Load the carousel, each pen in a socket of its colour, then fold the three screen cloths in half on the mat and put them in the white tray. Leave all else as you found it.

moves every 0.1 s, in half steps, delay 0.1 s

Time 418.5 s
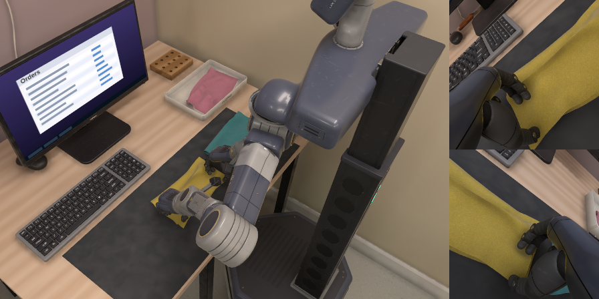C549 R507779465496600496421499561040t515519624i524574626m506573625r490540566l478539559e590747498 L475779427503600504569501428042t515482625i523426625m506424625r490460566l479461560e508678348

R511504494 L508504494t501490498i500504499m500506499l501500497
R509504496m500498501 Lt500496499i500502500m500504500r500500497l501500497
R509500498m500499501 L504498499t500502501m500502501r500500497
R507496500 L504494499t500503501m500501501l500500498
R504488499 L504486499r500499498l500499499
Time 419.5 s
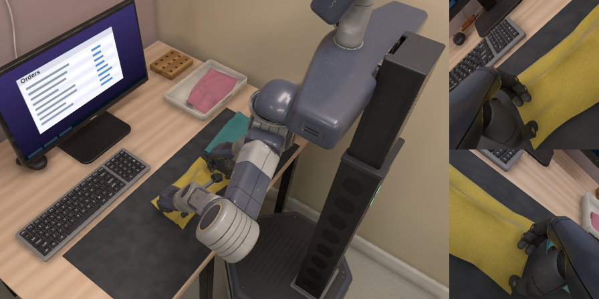C549 R508773464497600496421500561041t515519624i524575626m506574626r490540566l478539559e589747498 L476773426504600504570500429032t515476624i523430625m506428625r491459561l479460555e507672348

R469476526t500497500i500503500m500503500 L474474522501490502500t500507500i500494500m500495500r500500502
R469476526t500497500i500503500m500503500 L473474523501490502500t500503500i500497500m500498500r500500502l500500502
R472478526t500496500i500504500m500503500 L474474522500488500500t500506500i500495500m500495500
R474478522m500503500 L476478521500488500500t500503500i500497500m500497500r499500502l500500502
R480484517 L484484515501492502500t500504500i500497500m500496500
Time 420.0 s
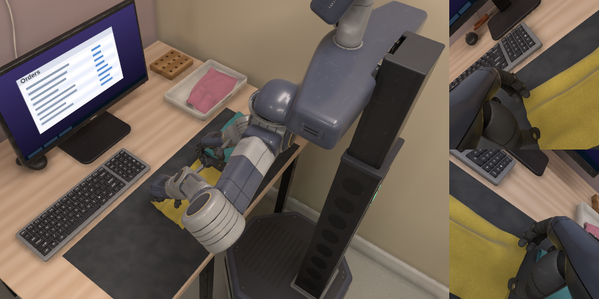C549 R500767471497600496421501561050t514514624i524579626m506580626r490540566l478539559e584746496 L468767432503600504577500436048t515484624i523421626m506422626r491461565l479460558e500668352

R488490511i500501500 L489488508500496503500r500499501l500501501e488492507
R496494505
hold
hold
hold
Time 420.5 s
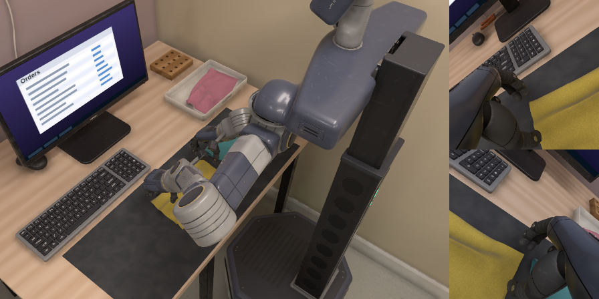C549 R497764473497600496421500561054t514512624i524581626m506582626r490540566l478539559e581745496 L465764434502600504579501439055t515488624i523419626m506418626r490460566l478461560e497667353

hold
hold
L504498502
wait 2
L501500502
hold
R503500500t501499500i500501500m500501500 Lt500501500i500499500
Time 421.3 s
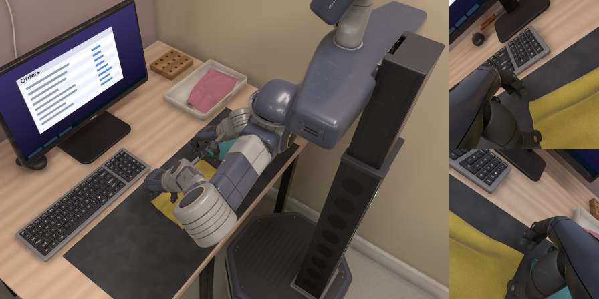C549 R497764473497600496421500561054t514512624i524581626m506582626r490540566l478539559e581745496 L465764435502600504579501439055t515488624i523419626m506418626r490460566l478461560e497668353

R500504503501500502500 L500504503
R496510505t500497500i500503500m500503500 L496510505t500502500i500497500m500498500
R491520512502500503500t500497500 L490518510501500502500t500502500
R486528515504500505500t500496500i500503500m500503500 L485526514502500503500t500504500i500496500m500496500
R483532518504500505500i500503500m500503500 L482532516504500505500
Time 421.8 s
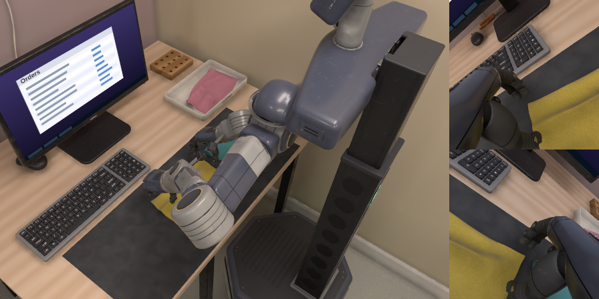C549 R495768475496600497421498561060t515510624i524584626m506584626r490540566l478539559e583746497 L463768436502600505579502439059t515490624i523416626m506416625r490460566l478461560e496673354

R483530518 L482532516m500497500
R490526513501500504500 L490526513502500503500
R496520505t500499500 L496520508
R501516502 L500516503
R503516500 L502514499
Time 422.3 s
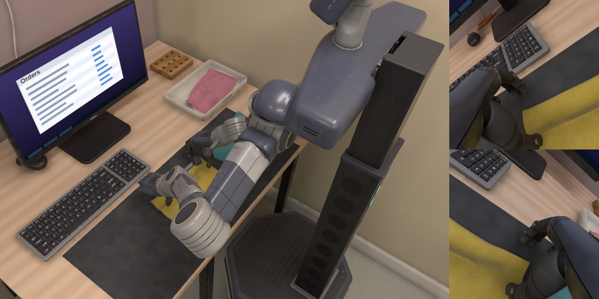C549 R491775478493600499421495561064t515508624i524587626m506587626r490540566l478539559e584746498 L460775439499600507579505439064t515493624i523414626m506413625r490460566l478461560e495682355

R503516500 L502514499
R503512500 L503514500
R503508500 L503510500
R500506500 L502506499
L500504500
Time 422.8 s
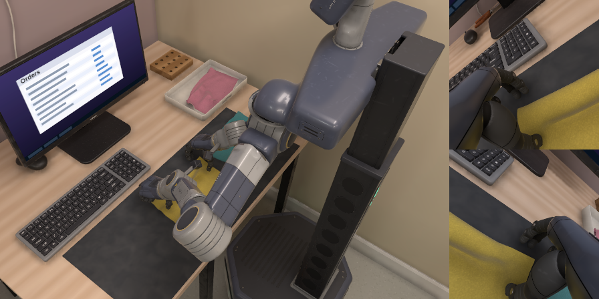C549 R491778478493600499421495561065t515507624i524587626m506587626r490540566l478539559e585746498 L459778439499600507579505439064t514493624i523414626m506413625r490460566l478461560e496686355

R500504503 L498504501t501501500
R496504505 L497504502
R495502506 L495504504
R495502506t501502500 L495504506
R493502508 L493502508t501497501
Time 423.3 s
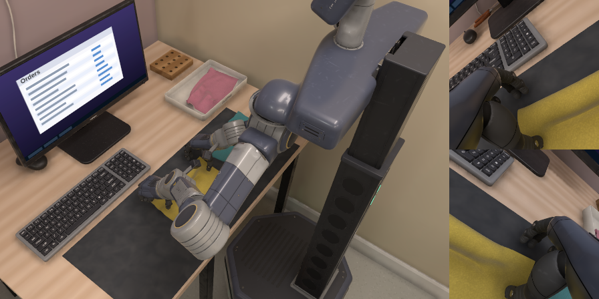C549 R490778479493600499421495561068t514504624i524587626m506587626r490540566l478539559e584746498 L459779440500600507579504439067t515496624i523414626m506413625r490460566l478461560e494686356

R493502508t501504501 L492502506t502495501
R493502508 L490502507t502493501
R494502509t501506501 L490502507t502490501
R493502510 L492502509t501490500
R492504509t501507500 L493502508t501489500
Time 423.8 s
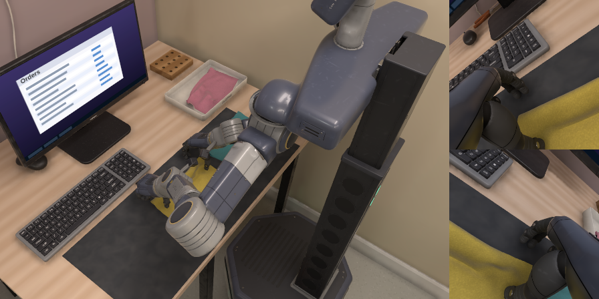C549 R488778480493600499421495561068t515503625i524587626m506587626r490540566l478539559e583746498 L457779441500600507579504439070t515499624i523414626m506413625r490460566l478461560e492685358

R493504508t501507500 L493504508t500489500
R496504505 L494504505
R496504505t500507500 Lt500491500
L497502502t500491500
Lt500491500
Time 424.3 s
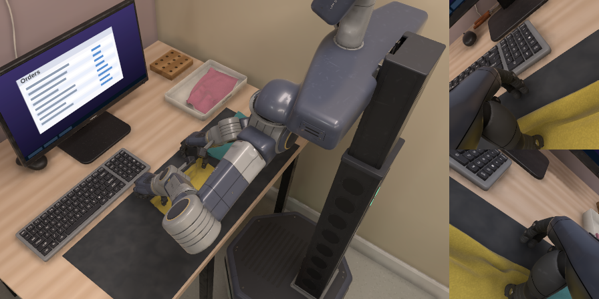C549 R487778481493600498421495561066t516506625i524587626m506587626r490540566l478539559e582746498 L455779443500600507579504439066t515494624i523414626m506413625r490460566l478461560e490685359

Lt500492500
hold
Lt500494500
Rt500507500i500497500m500496500 Lt500496500i500503500m500504500
Rt500505500i500496500m500495500 Lt500499500i500504500m500505500
Ri500496500m500495500 Li500504500m500505500
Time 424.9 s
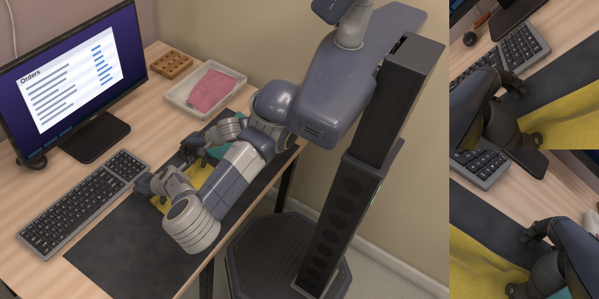C549 R486778481493600498421495561062t515508625i524585626m506585626r490540566l478539559e582746498 L455779443500600507579504439061t515491624i523415626m506415626r490460566l478461560e490685359

Rt500505500i500496500m500495500 Lt500499500i500504500m500505500
Ri500495500m500495500 Li500505500m500505500
Ri500495500m500495500 Li500505500m500505500
Ri500495500m500494500 Li500505500m500505500
Rt500505500i500495500m500494500 Li500505500m500505500
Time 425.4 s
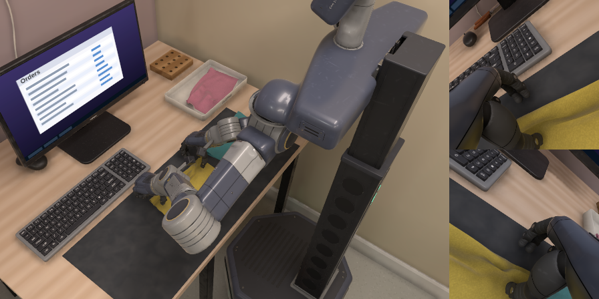C549 R486778482493600498421495561054t515509624i524578626m506577626r490540566l478539559e582746498 L455779443500600507579504439055t515492624i523422626m506423626r490460566l478461560e490686359

Ri500494500m500494500 Li500505500m500505500
Rt500501500i500494500m500494500 Li500506500m500505500
Ri500494500m500494500 Li500506500m500506500
Ri500494500m500494500 Li500506500m500506500
Ri500494500m500494500 Li500506500m500506500
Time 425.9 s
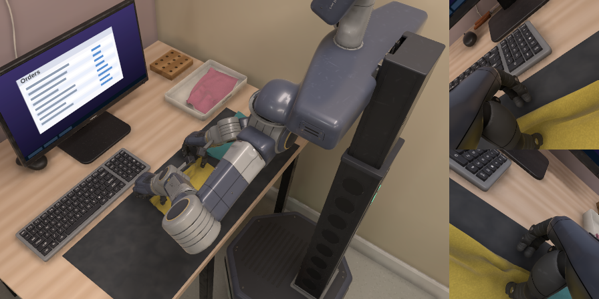C549 R486778482493600499421495561045t515509624i524570626m506568626r490540566l478539559e582746498 L455779443500600507579505439046t515492624i523431626m506431626r490460566l478461560e490686359

Rt500501500i500494500m500494500 Li500506500m500506500
Ri500494500m500494500 Li500506500m500506500
Ri500494500m500494500 Li500506500m500506500
Ri500494500m500494500 Li500506500m500506500
Ri500494500m500494500 Li500506499m500506499
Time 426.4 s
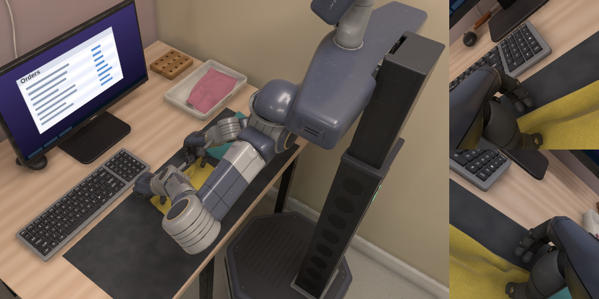C549 R486778482493600499421495561035t515508624i524560626m506558626r490540566l478539559e582746498 L455779443500600507579504439036t515492624i523441626m506441626r490460566l478461560e490686359

Ri500494499m500494499 Li500506499m500506499
Ri500493499m500494499 Li500506500m500505500
Ri500494500m500494500 Lm500504500
Rm500495500 Li500505500m500505500
Ri500495499m500496500 Li500506499m500505500
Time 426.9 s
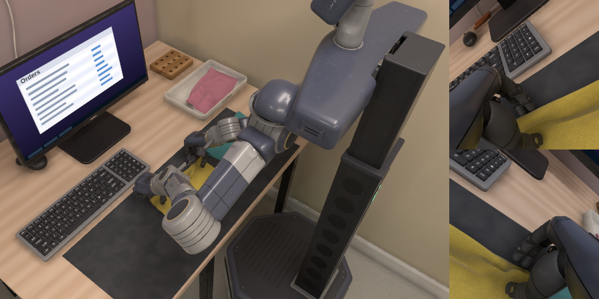C549 R486778482493600499421495561027t515509624i524551626m506549626r490540566l478539559e582746498 L455779443500600507579505439028t515492624i524448626m506449625r490460566l478461560e490686359

Rt500511500i499497499m500498499 Lm500505500
Rt500521498i498493497m499495497r500500498l501500498 Lt500482499i498505498m499504498r500500499l501500499
Rt500513500i500499500m500499500r499500500l501500500 Lt501470496i497509496m499508495r500500497l501500497
Rt500511500l500500501 Lt502462492i496512494m498511492
Rt500507501r500500501 Lt502470492i497511495m499511494r500500497
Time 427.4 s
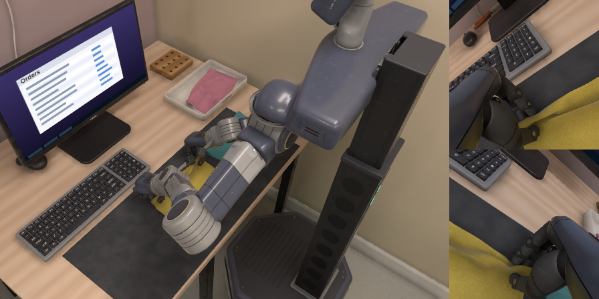C549 R486779482493600499421495561009t515522624i523546624m506545624r490540565l479539558e582746498 L455779443499600507579505439006t515477623i522456623m506456623r490460565l479461558e490686359

Rt500508500 Lr500500497l501500497
Rt500511500m500501500 Lt503477493
Rt500511499 Lt504475492r500500497
Rt500510499 Lr499500497l500500498
Rt501513497i498495498m500496498r500500499l501500499 Li498510495l500500498
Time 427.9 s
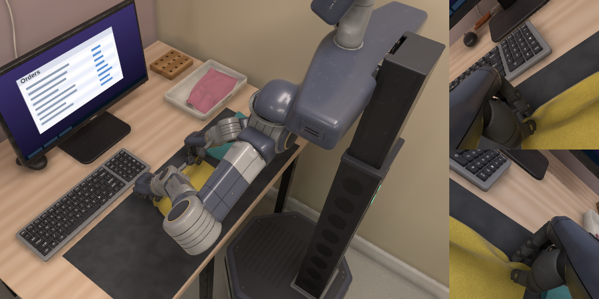C549 R486778481493600499421495561003t515529625i524548625m506547625r490540566l478539560e582746498 L455779443499600507579505439000t514472623i520457623m505457623r491460561l480461554e491686359

Rt502522493i496490496m499491495r500500497l501500497 Lt504475492r500499497l500499498
Rt503531487i495486493m498486491 Lr500499498
Rm497486492r500500497 Li497509495m499509494l500499499
R504502502i496488494r500500497l500500498 Lt504474491r500499499l500499499
Rr500500497l501500498
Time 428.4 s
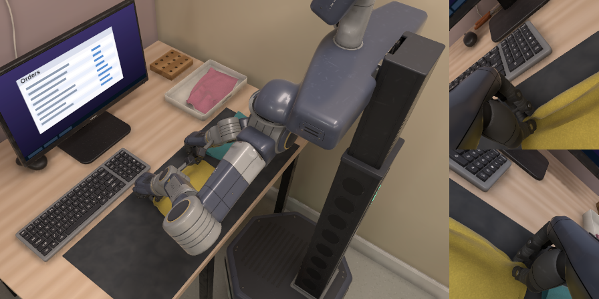C549 R486778481492600499421495561000t515532624i522546624m506547626r490540562l479539557e582746498 L455779443499600507579505439000t514472623i523456623m506457623r490459557l479460552e491686359

Rr500500497l501501498 Lr500499499l500499499
Rr500500497l500501498 Lr499499499
Rt503530488l500500498
Rr500501497l500500498 Lr499498499
Rl500501498
Rl500501498
Rr499501499
Rr499501499l500501499
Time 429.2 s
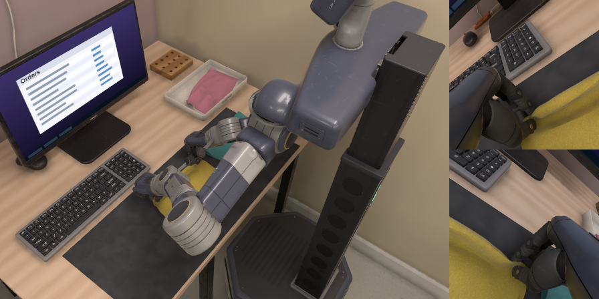C549 R486778482492600499421495561000t515533624i524545624m506548626r490541557l479541551e582746498 L455779443499600507579505439000t514472623i523456623m506457623r490457556l478459551e491686359

hold
Rr500502499
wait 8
R504502502
R504498502500500497500 L501496502500500500500
R502494503 L501490502499500498500
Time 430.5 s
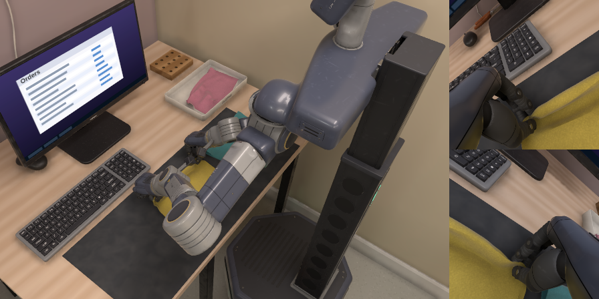C549 R486778482493600499421495561000t515533624i524545624m506548626r490543556l478542551e582746498 L455779443499600507579505439000t514472623i523456623m506457623r490457556l478459551e490686359

R501490502498500497500m498485491 L501486502
R503486500 L503484500499500498500e485470506
R503482500498500497500 L503482500498500497500e483470510
R500482500 L501482502e486474508
R500484500496500498500 L500484500499500498500
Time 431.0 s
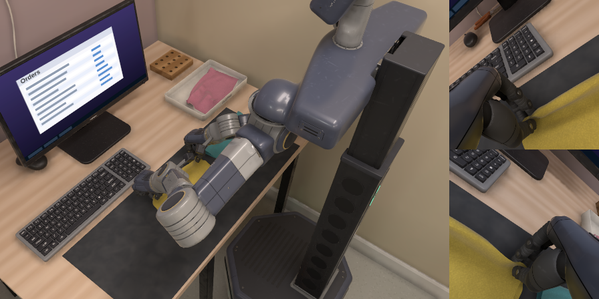C549 R486775482496600497421498561000t515533624i524545624m506548626r490543556l478542551e580745497 L455775443502600505579502439000t515471623i523456623m506457623r490457556l478459551e487679361

R503490500 L502488499499500498500
R503492500 L503492500
hold
hold
hold
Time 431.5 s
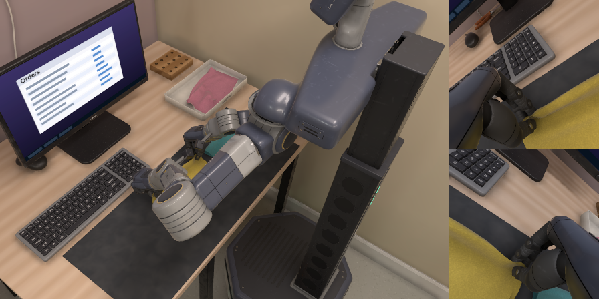C549 R486773482497600496421500561000t515533624i524545624m506548626r490543556l478542551e579745497 L455773443502600505579501439000t515471623i523456623m506457623r490457556l478459551e486677362

hold
hold
hold
hold
hold
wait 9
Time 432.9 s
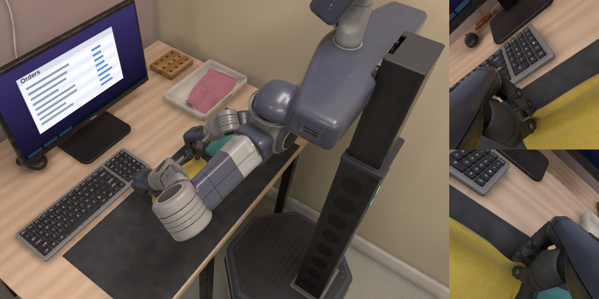C549 R486773482497600496421500561000t515533624i524545624m506548626r490543556l478542551e579745497 L455773443502600505579501439000t515471623i523456623m506457623r490457556l478459551e486677362

hold
hold
hold
hold
hold
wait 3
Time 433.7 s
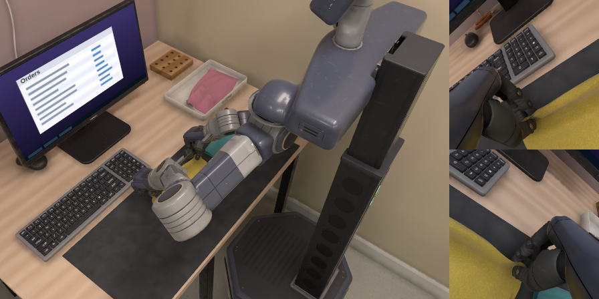C549 R486773482497600496421500561000t515533624i524545624m506548626r490543556l478542551e579745497 L455773443502600505579501439000t515471623i523456623m506457623r490457556l478459551e486677362

hold
hold
hold
hold
hold
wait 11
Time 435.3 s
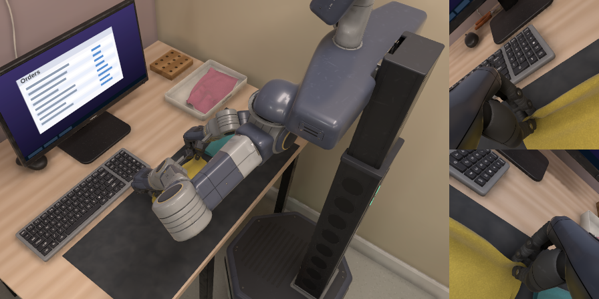C549 R486773482497600496421500561000t515533624i524545624m506548626r490543556l478542551e579745497 L455773443502600505579501439000t515471623i523456623m506457623r490457556l478459551e486677362

hold
hold
hold
hold
hold
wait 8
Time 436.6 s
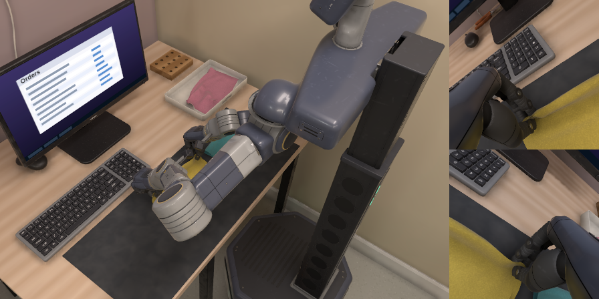C549 R486773482497600496421500561000t515533624i524545624m506548626r490543556l478542551e579745497 L455773443502600505579501439000t515471623i523456623m506457623r490457556l478459551e486677362

hold
hold
hold
hold
hold
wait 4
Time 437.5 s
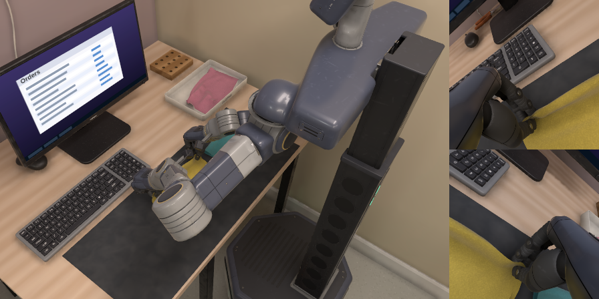C549 R486773482497600496421500561000t515533624i524545624m506548626r490543556l478542551e579745497 L455773443502600505579501439000t515471623i523456623m506457623r490457556l478459551e486677362

hold
hold
hold
hold
hold
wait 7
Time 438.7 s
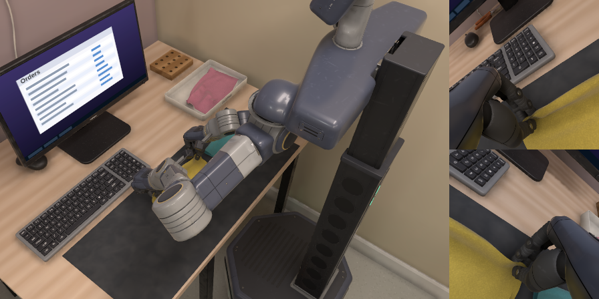C549 R486773482497600496421500561000t515533624i524545624m506548626r490543556l478542551e579745497 L455773443502600505579501439000t515471623i523456623m506457623r490457556l478459551e486677362

hold
hold
hold
hold
hold
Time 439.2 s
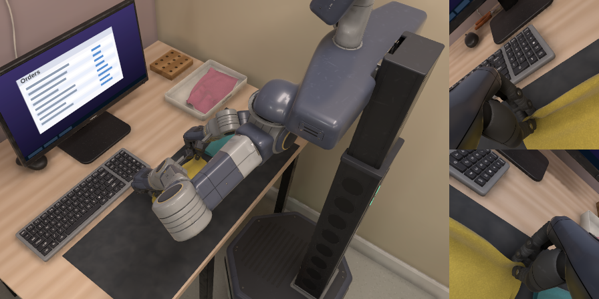C549 R486773482497600496421500561000t515533624i524545624m506548626r490543556l478542551e579745497 L455773443502600505579501439000t515471623i523456623m506457623r490457556l478459551e486677362

hold
hold
hold
hold
hold
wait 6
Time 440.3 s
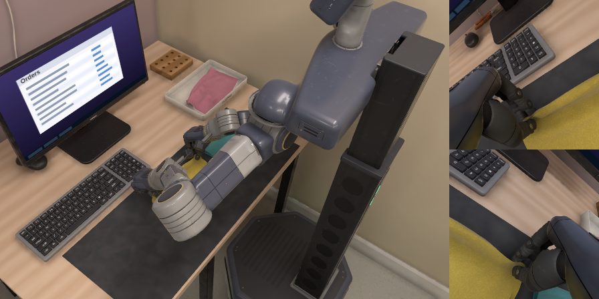C549 R486773482497600496421500561000t515533624i524545624m506548626r490543556l478542551e579745497 L455773443502600505579501439000t515471623i523456623m506457623r490457556l478459551e486677362

hold
hold
hold
hold
hold
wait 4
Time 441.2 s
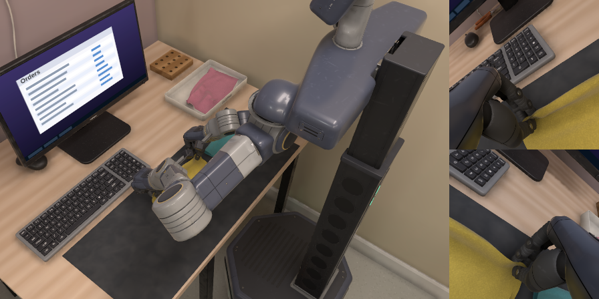C549 R486773482497600496421500561000t515533624i524545624m506548626r490543556l478542551e579745497 L455773443502600505579501439000t515471623i523456623m506457623r490457556l478459551e486677362

hold
hold
hold
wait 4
Le506508495
Le519524486
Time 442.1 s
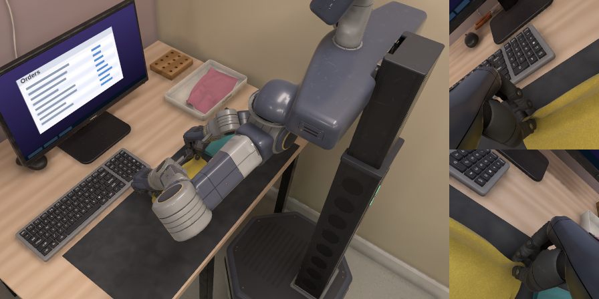C549 R486773482497600496421500561000t515533624i524545624m506548626r490543556l478542551e579745497 L455773443502600505579501439000t515471623i523456623m506457623r490457556l478459551e486677362

Le527536482
Le526536485
R503496500500502500500 L503496500500502500500e516518491
R503492500501506502500 L503492500500506500500e502496499
R503486500 L506484498e499482498
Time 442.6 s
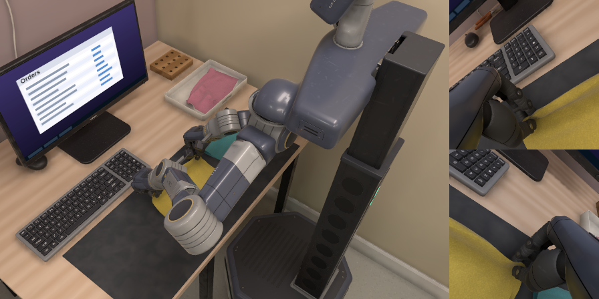C549 R487773482497600496421500562000t515533624i524545624m506548626r490543556l478542551e579745497 L455773443503600505579501438000t515471623i523456623m506457623r490457556l478459551e492683358

R503478498500500500500 L508478497e500478497
R506474498 L508476497498498501500e499478498
R506474498500498500500 L509474496e500476497
R506474498 L508472497500498500500e504478495
R505472496500498500500 L508472497
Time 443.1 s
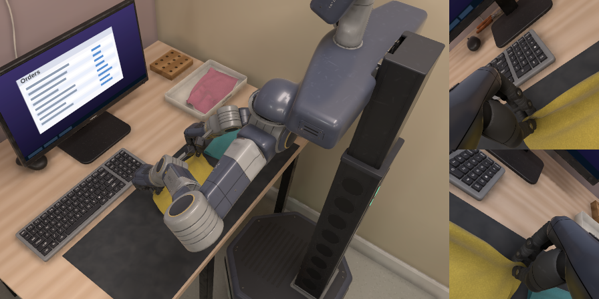C549 R487767481496600496422499562000t515533624i524545624m506548626r490543556l478542551e578744496 L456767442502600504578501438000t515471623i523456623m506457623r490457556l478459551e492677356

R506472498 L508472497499498498500
R506472498500498500500 L509472498
R508468501 L510468500
R510464503 L511464502
R512462506499500498500 L514460505
